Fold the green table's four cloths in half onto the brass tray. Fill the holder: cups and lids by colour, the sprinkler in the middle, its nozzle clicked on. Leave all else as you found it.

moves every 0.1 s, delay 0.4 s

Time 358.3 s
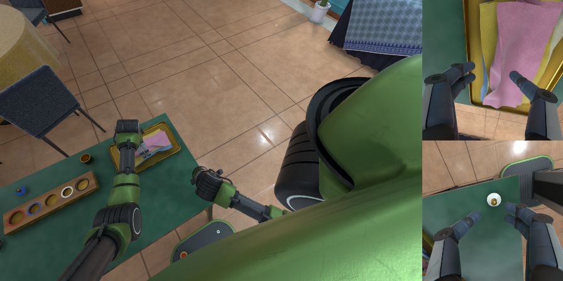C561 R491707308499600500542500409040t500471646i512528647m488528647e576649253 L417710355508599488447514583059t500539646i512462646m488462647e438643262 E468560

hold
L501501497
L502504495
L504507492
L506508489
L508507486
L509505484
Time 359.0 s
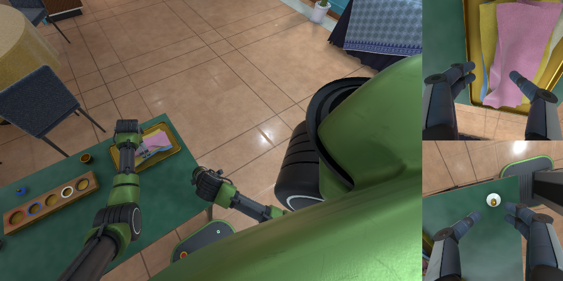C561 R491707308499600500542500409040t500471646i512528647m488528647e577649253 L416710355508599488447514583059t500539646i512462646m488462647e438643262 E468560

L510503483
L510501484
L510500484
L510498484
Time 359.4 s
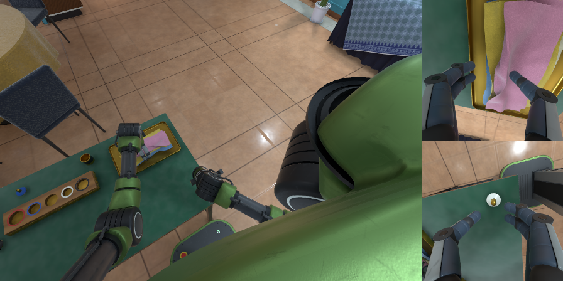C561 R491707307499600500542500409040t500471646i512528647m488528647e577649253 L418712352508599488447514583059t500539646i512462646m488462647e439645259 E468560

L509496484
L509495484
L507492487
L506490490
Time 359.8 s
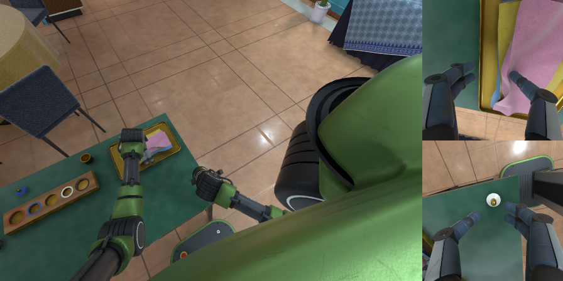C561 R491707308499600500542500409040t500471646i512528647m488528647e577649253 L421713347507599488447514583059t500539646i512462646m488462647e441648253 E468560

L504490494
L502492496
L501496497
hold
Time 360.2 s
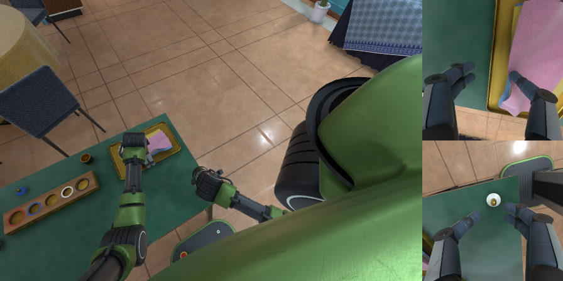C561 R491707308499600500542500409040t500471646i512528647m488528647e576649253 L424712342507599489447514583059t500539646i512462646m488462647e442650248 E468560

hold
hold
hold
L500499499
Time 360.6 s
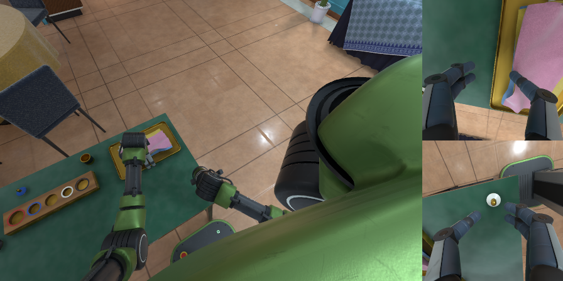C561 R491707308499600500542500409040t500471646i512528647m488528647e576649253 L425709340508599488447514583059t500539646i512462646m488462647e443651247 E468560

Rt500504500i500496500m500496500
R500502499500501500500t500505500i500495500m500494500
R500504499t500505500i500495500
R500506500500502500500t500505500i500495500m500494500
R501506500500502499500t500504499i500497499m500496499
R501506500500502499500t500502500i500498500
R501507499500502500500t500504499i500497499m500496499
